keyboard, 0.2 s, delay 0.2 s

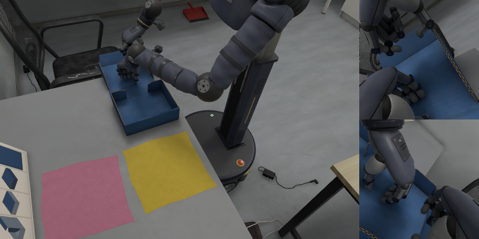R -169 765 1001, -6 100 -4, -85 -8 -52, 22, tips 16 21 106, 17 72 108, 6 44 75, -10 40 66, -21 39 60. L -159 815 899, 3 100 -4, 56 -4 -83, 28, tips 15 -25 125, 21 -68 125, 4 -69 125, -13 -69 121, -28 -70 109. Base. Camera 1633, 4 77 64, 100 -6 0

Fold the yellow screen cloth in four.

R> a1 r6 s1 x1 L> r10 s1 z26 thumb 0 11 -1 index 0 -14 -1 middle 0 -15 0 ring 0 -11 0 little 0 -11 0
